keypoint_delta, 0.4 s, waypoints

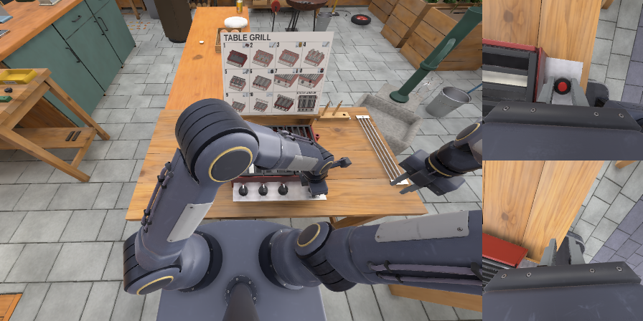R 494 492 211, 0 100 0, 52 0 -86, 22. L 269 586 246, 34 94 2, 7 0 -100, 29. Base. Camera 1503, 0 85 53, 100 0 0

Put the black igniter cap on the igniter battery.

R499500500502500501502500501 L505501523476499485503499424 B500500500
